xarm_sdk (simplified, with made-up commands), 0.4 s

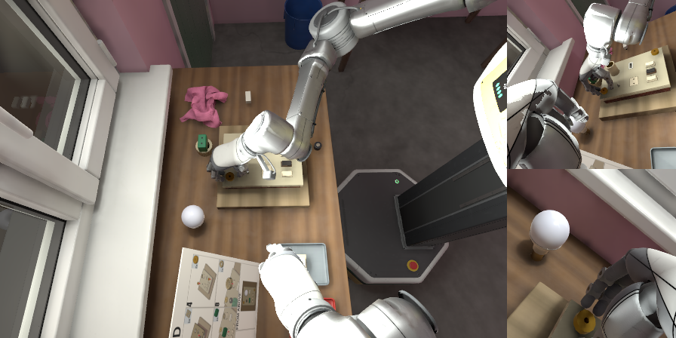R 663 -7 88, -1 0 -100, 100 4 -1, 33, tips 14 26 134, 26 76 136, 7 75 135, -11 43 71. L 531 268 288, 0 0 -100, -51 86 1, 73, tips 9 10 133, 16 -111 135, 7 -47 80, -11 -43 71. Base. Camera 578 290 871, 2 -37 -93, -100 0 -3
right.set_servo_cartesian([662.9, -7.3, 87.6, -179.5, -0.2, 92.1])
right.set_gripper_position(274)
right.move_thumb(14.5, 25.9, 134.2)
right.move_index(25.7, 75.7, 135.7)
right.move_middle(6.6, 75.3, 134.8)
right.move_ring(-10.7, 43.2, 70.9)
left.set_servo_cartesian([530.7, 268.4, 288.1, 179.7, 0.0, -149.4])
left.set_gripper_position(598)
left.move_thumb(8.7, 10.3, 132.9)
left.move_index(16.4, -110.6, 134.8)
left.move_middle(6.7, -47.1, 80.4)
left.move_ring(-10.7, -43.3, 71.2)
base.move(0.0, 0.0, 0.0)

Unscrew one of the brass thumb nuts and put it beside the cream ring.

right.set_servo_cartesian([662.8, -5.3, 86.1, -180.2, 0.1, 51.9])
right.set_gripper_position(141)
right.move_thumb(16.2, 35.9, 134.2)
right.move_index(25.7, 67.0, 135.7)
right.move_middle(6.6, 66.5, 135.4)
right.move_ring(-10.7, 43.3, 70.5)
left.set_servo_cartesian([530.9, 268.8, 287.8, 179.7, 0.0, -149.4])
left.set_gripper_position(595)
left.move_thumb(8.3, 9.7, 133.4)
left.move_index(16.3, -112.3, 134.8)
left.move_middle(6.7, -47.1, 80.6)
left.move_ring(-10.7, -43.3, 71.1)
base.move(0.1, 0.0, 0.0)
